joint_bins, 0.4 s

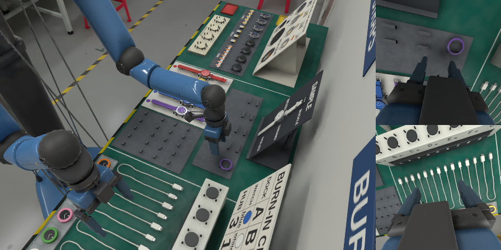R joints 2 10 122 0 -110 0, 527 -227 191, 39 -1 -92, -2 -100 0, 94. L joints -5 26 73 -2 -89 9, 633 177 46, 19 1 -98, 7 -100 0, 53. Torso joints 702. Camera 796 -383 858, -29 56 -78, 88 48 2

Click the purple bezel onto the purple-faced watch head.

128 128 128 128 128 128 255 117 154 77 124 159 140 145 128
